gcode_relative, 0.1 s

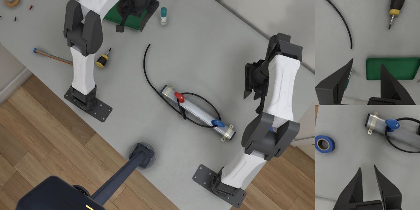R 380 -222 108, -11 4 -99, -45 89 9, 35. L 399 293 108, -1 0 -100, 0 100 0, 75. Camera 6 -72 1026, 18 13 -97, 53 -85 -1

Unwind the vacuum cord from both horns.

T1 G91 G1 X-7.2 Y22.9 Z-0.4 A2.2 B0.1 C9.8 S35.0
